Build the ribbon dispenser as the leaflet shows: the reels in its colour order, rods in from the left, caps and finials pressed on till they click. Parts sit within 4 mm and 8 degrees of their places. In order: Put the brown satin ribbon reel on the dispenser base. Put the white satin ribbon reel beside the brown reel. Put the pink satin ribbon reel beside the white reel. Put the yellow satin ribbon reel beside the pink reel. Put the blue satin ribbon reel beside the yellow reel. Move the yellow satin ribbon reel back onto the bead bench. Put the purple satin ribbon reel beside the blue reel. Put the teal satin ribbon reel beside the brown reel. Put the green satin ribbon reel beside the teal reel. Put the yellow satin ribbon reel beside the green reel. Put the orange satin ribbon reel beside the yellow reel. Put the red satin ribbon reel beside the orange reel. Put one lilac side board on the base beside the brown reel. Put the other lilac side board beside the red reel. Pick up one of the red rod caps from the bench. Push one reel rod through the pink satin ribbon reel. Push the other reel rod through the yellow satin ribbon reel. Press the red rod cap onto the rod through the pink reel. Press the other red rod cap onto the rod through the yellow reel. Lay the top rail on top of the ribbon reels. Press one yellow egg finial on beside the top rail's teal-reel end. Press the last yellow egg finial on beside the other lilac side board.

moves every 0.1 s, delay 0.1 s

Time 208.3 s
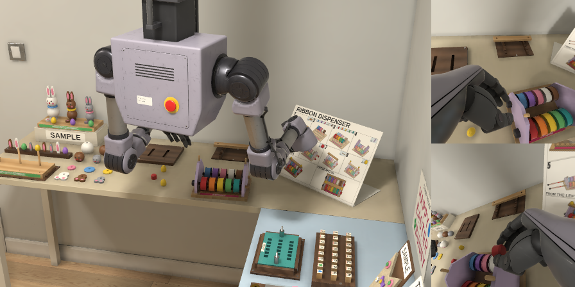C524 R540724741408540499512531594016t515532624i522563625m505562625r488543556l472540551e542692647 L471717746552574458488457410020t515471624i522435626m505436625r489460566l473462559e421699671

hold
hold
hold
hold
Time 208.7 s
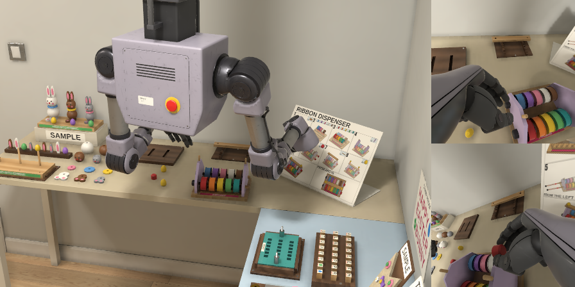C524 R541724741408540499513531594016t515532624i522563625m505562625r488543556l472540551e542692647 L472717746552574458488457410020t515471624i522435626m505436625r489460566l473462559e422699671

R501510499503501500500 L499513500503500499500
R502522498507501500500 L498527500507500499500
R503536495510502500500t502523492i499488496 L498542498510501499500
R505542496512503500500t502526490i499486495m500488495 L498549498512501498500
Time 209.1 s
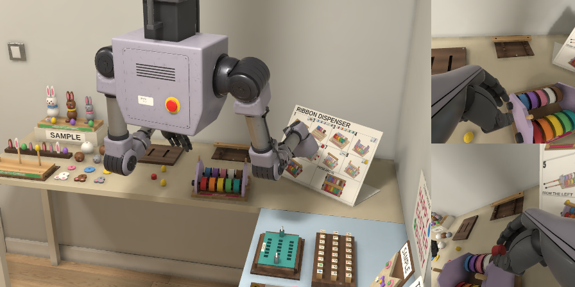C524 R542730740408540502513525596016t515532624i522563625m505562625r488543556l472540551e543692646 L472724747552576462487463408020t515471624i522435626m505436625r489460566l473462559e420699667

R505546496513503500500t503529488i499484494m500486494 L498555498514500498500
R504543497512503500500t504530487 L498552498513500498500
R499533499508502500500 L503541497509500498500
R494520502505501499500 L507527498505500499500
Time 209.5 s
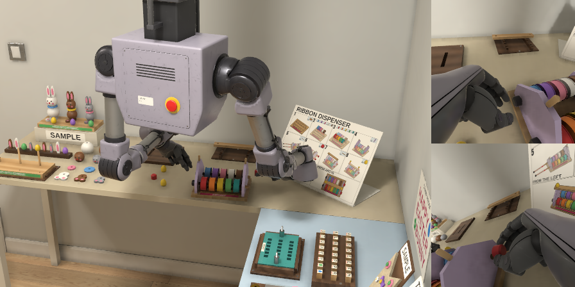C524 R543749739408538513517507598015t514533624i522563625m505562625r488543556l472540551e548690649 L472747746554580475485480403020t515471624i522435626m505436625r489460566l473462559e418698656

R493510502502501499500 L506514499
L503505500501499500500
Rt503522492i499487495m500488495r500500499
Rt503520493i499488496m500490496
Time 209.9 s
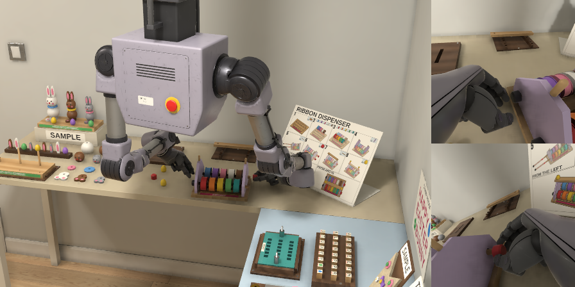C524 R541751739409538514518505598015t514533624i522563625m505562625r488543556l472540551e548689650 L473751746555580477485482403020t515471624i522435626m505436625r489460566l473462559e421698656

L500499500
hold
R499500500500500502500
R497501501501501505500 L502499500
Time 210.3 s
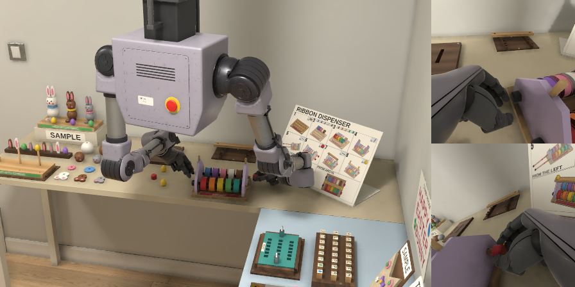C524 R541751739409538514518505598016t515532624i522563625m505562625r488543555l472540551e547689650 L473751746555580477485482403020t515471624i522435626m505436625r489460566l473462559e421698655

R496501502501501505500 L503499501
R496500502 L504499501501500500500
R495500502500500501500 L503500500
R494500501 L502500499
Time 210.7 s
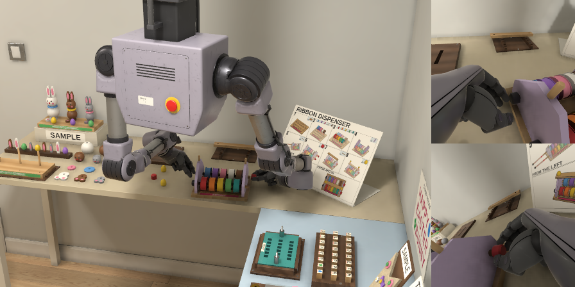C524 R540751740407533516518505598016t515532624i522563625m505562625r488543555l472540551e548688652 L475750746555581478486483403020t515471624i522435626m505436625r489460566l473462559e422698655

R493500501
R493500501
R493500500 L501500500
R493500500 L503500499
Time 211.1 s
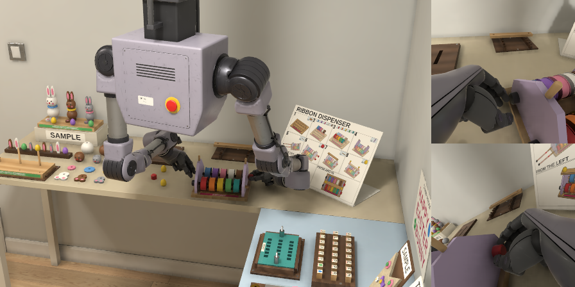C524 R537751741407533515518505598016t515532624i522563625m505562625r488543555l472540551e546689651 L475751746555581478486483402020t515471624i522436626m505436625r489460566l473462559e422698655

R493500500 L504500499
R491500500t504524491i499487495m500488495 L505500498
R490500500t505527489i499485494m500486494 L506500498i500499500
Rt505530487i499484494m500485493
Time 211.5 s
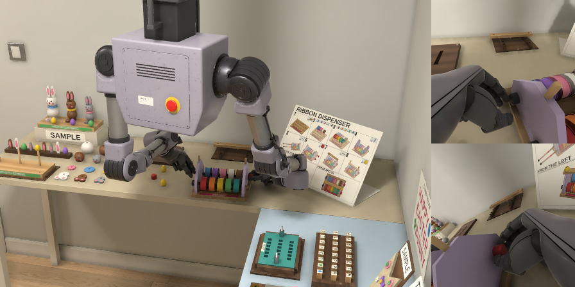C524 R536751740407533516519505598015t514532624i522563625m505562625r488543555l472540551e545690650 L475751746554581478486483402019t515471624i522437625m505436625r489460566l473462559e423698655

hold
L503500499
Li500498501
hold
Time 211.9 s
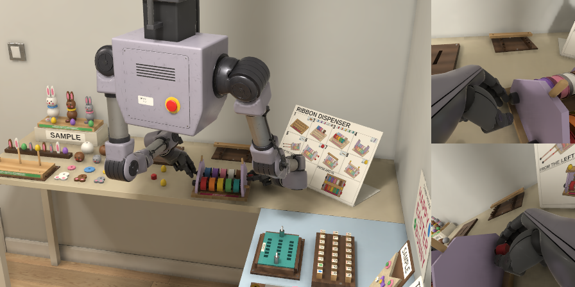C524 R535751740407533516518505598015t514533624i522562624m505562625r488543555l472540551e544690650 L476751746554581478486483402019t515471624i522436625m505436625r489460566l473462559e424698654

hold
hold
Li500497500
hold
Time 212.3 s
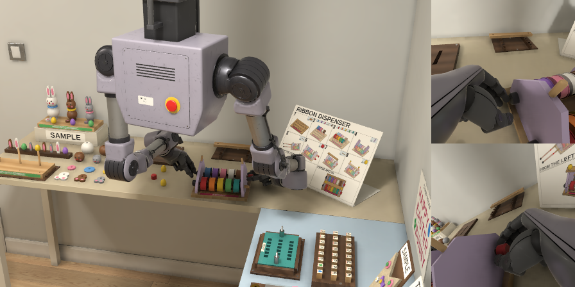C524 R535751740407533516518505598015t514533624i522562624m505562625r488543555l472540551e544690650 L476750746554581478486483402019t515471624i522436625m505436625r489460566l473462559e424698654

hold
Rt506530487 Li500497501
R497501500500499501500 L502500500
R499501501501498503500 L499500501
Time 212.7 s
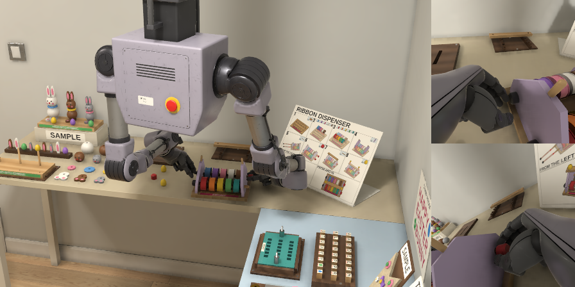C524 R535751740407533516518505598015t514533624i522562624m505562625r488543555l472540551e544690650 L476751746554581478486483402020t515471624i522436625m505436625r489460566l473462559e424698654

R500501502501498504500 L496500501
R500500501 L494500501
R501500500t504525490i499487495m500487494 L494500501i500500501
R503500499t503520493i500489496m500489495 Li500502500
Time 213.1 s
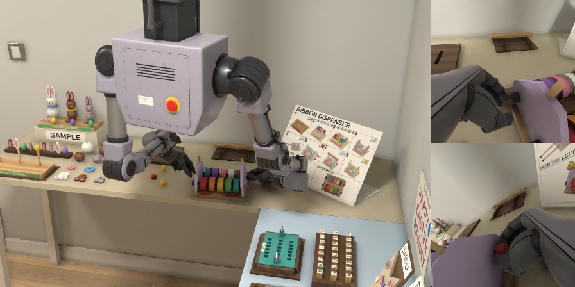C524 R535751741405529514516505599015t515533624i522563624m505562625r488543555l472540551e547688654 L474750746555581478486483402021t515471624i522433626m505436625r489460566l473462559e422698655

R505500500
R505499500 Li500502499
hold
hold
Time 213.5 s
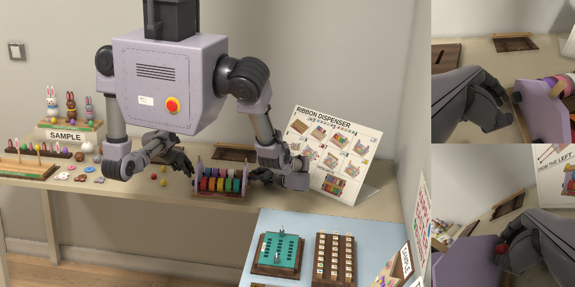C524 R536751741405529514516505599015t516532624i522563624m505562625r488543555l472540551e548687655 L474750746555581478486483402020t515471624i522436626m505436625r489460566l473462559e421698655

hold
hold
R501501500500499501500 L499500500
R503501500500498502500
R507500500500498502500 L499500501
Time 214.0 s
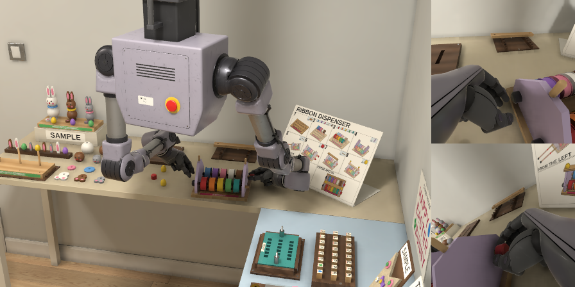C524 R536751740405529514516505599015t516532624i522563624m505562625r488543555l472540551e549686656 L473751746555581478485483403020t515471624i522436625m505436625r489460566l473462559e421698655

R509499499e516480522
hold
R502500499
Rt501521493i500490497
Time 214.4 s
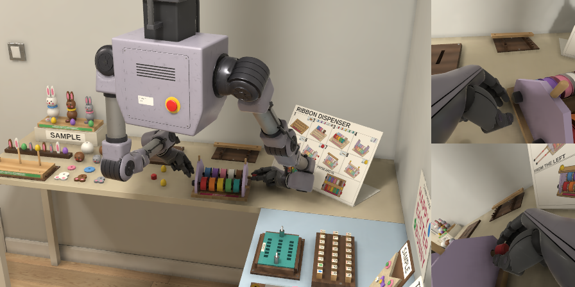C524 R539751740404527512514506599015t516532624i522563624m505562625r488543555l472540551e554680664 L473751746555581478486483402020t515471624i522436625m505436625r489460566l473462559e420698655

hold
hold
hold
R498500500 L502500499
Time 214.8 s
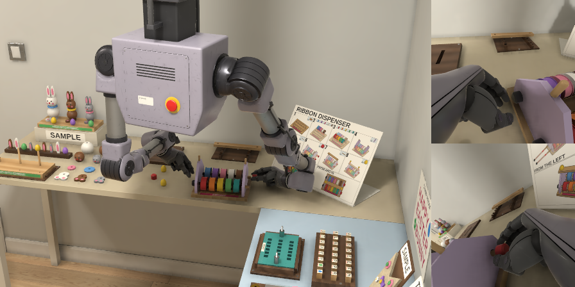C524 R539751740404527512514506599016t515532624i522562624m505562625r488543555l472540551e554679664 L473751746555581478485483402020t515471624i522436625m505436625r489460566l473462559e420698655

R496500501e500498504 L504500499
R495500501e497503500 L504500499
R495500502e494508493 L504500500
R494501500e491512489
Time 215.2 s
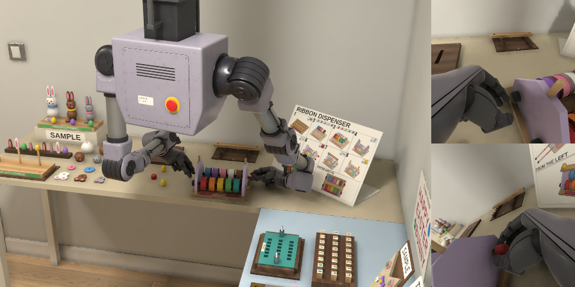C524 R538751741404527512514506599016t515532624i522562624m505562625r488543555l472540551e553680663 L475751746555581478486483402020t515471624i522436625m505436625r489460566l473462559e422698655

R494500500e492511490
R493500501e492509492
R493500501e493508494
R494500501e495505497
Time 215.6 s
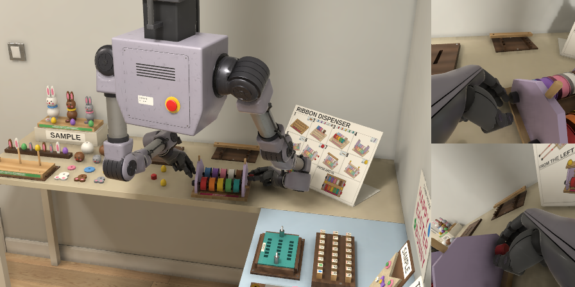C524 R535751741404527512514506599016t515532624i522562624m505562625r488543555l472540551e550683660 L475751746555581478485483403020t515471624i522436625m505436625r489460566l473462559e422698655

Re498502499 L501500500
R496500500t503525490i500489496m500488494e498502500
Rt503528489i499487496m500487494e498503499
Rt504531486i499486495m500485493
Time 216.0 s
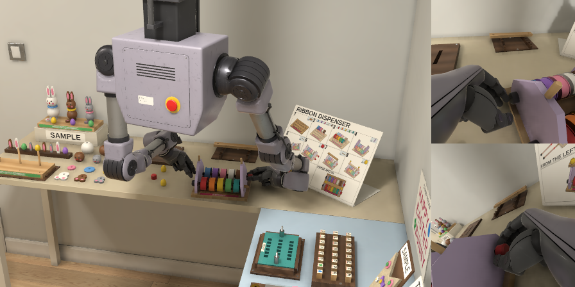C524 R535751741405527512514506599015t515532624i522562624m505562624r488543555l472540551e549684659 L475751746555581478486483402020t515471624i522436625m505436625r489460566l473462559e423698655

hold
Li500499500
Rt503530487
Rt502523491i499489496m500488495
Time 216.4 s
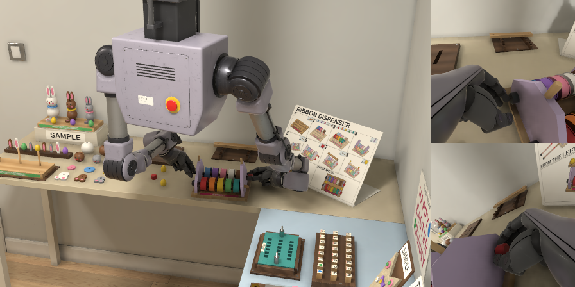C524 R535751741405527512514506599015t515533624i522562624m505562624r488543555l472540551e549685658 L475751746555581478486483402019t515471624i522436625m505436625r489460566l473462559e423698655

Rt501508498i500496499m500496499 L499500500
Rt501500500i500501500m500501500 L498500500
Rt501500500 Li500498501
Rt500500499i500501500
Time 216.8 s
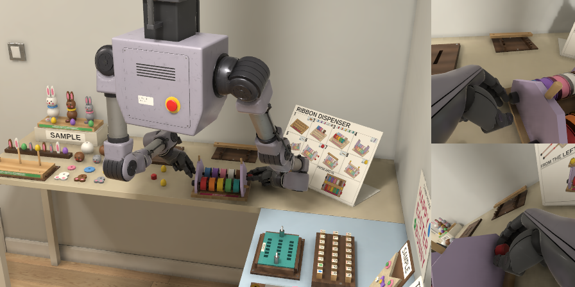C524 R534751741405527512514506599017t515531624i522563624m505563625r488543555l472540551e549685658 L475751746555581478486483402020t515471624i522436625m505436625r489460566l473462559e422698655

Rt500500499i500501500m500501499
R498500501t500498500i500504501m500503500
R502500500500500496500t500492500i501509501m500507500r500499503l500499502
R506498500499500492500t500489500i501514501m500509500r500497506l501498505
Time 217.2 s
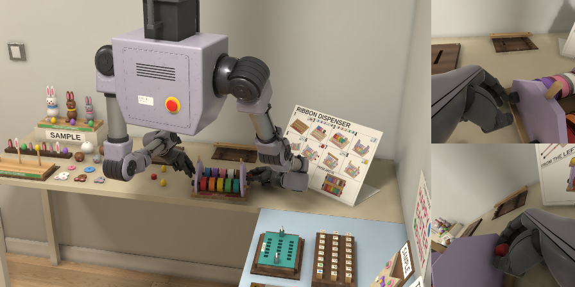C524 R534751741404527512514506599020t515529624i522564624m505565624r488543555l472540551e549685658 L475751746555581478486483402020t515471624i522435626m505436625r489460566l473462559e422698655

R508497499498500488500t500492500i501510500m500506500r500498508l501497505 Li500501500
R511496499498501487500t500497500i500503500r500498506l500498506
R511498499t500501500i500498500r500500505
R510500501500500497500i500496500l500500503
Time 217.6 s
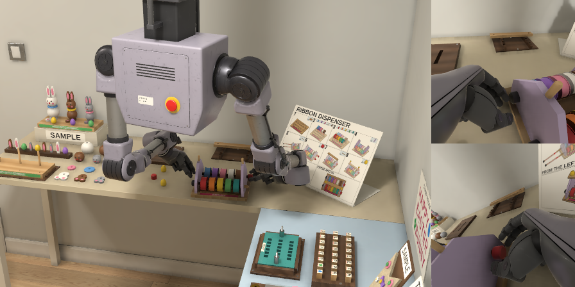C524 R538751741410541512515506599040t515520624i523576625m505573625r489540563l473537556e544690650 L475751746555581478485483403020t515471624i522435626m505436625r489460566l473462559e422698655

R508502512
R506502522r500500501
R501501518
R498500508 L501500501
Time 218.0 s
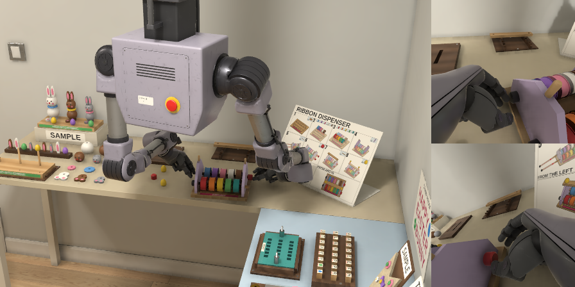C524 R541751746411543512515505599037t515521624i523572625m505573625r489540566l473537559e549684659 L475751746555581478486483402020t515471624i522436626m505436625r489460566l473462559e422698655

R494501501t501502500 L502500498
R492501502 L504500498
R491500503t502503500 L507499498i500499499
R489500504t503506500 L508500498
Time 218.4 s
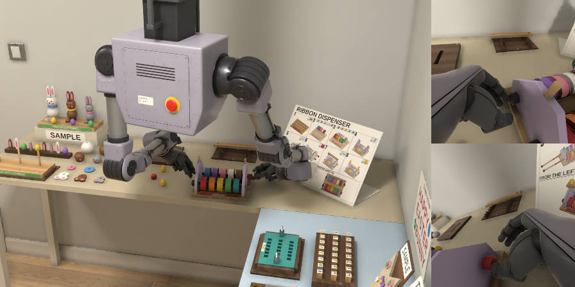C524 R540751747411544511515505599040t513517624i523572625m505573625r489540566l473538559e548684660 L475751746554581478486483402020t515471624i522436626m505436625r489460566l473462559e423698655

Rt505507500 Li500499500
R491501503t506508500
Rt508508500 L506500498i500498501
Rt509509500 Li500497501
